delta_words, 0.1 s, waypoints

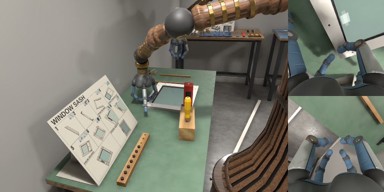R 252 548 1730, 0 100 0, -91 0 42, 44, tips 0 -32 179, 32 0 179, 0 31 179, -31 0 179. L -31 626 1147, 2 100 0, 100 -1 4, 19, tips 0 19 163, 146 0 157, 0 -20 163, -146 0 157. Base. Camera 653, -3 46 89, 100 6 0

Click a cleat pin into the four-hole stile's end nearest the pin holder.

R left 1 down 1 tipaway 0 close 1t500500500i500500500m500500501r499500501 L right 2 down 15 near 1 tipleft 1 open 15t500514512i500500500m500501499r499500500 B500500500
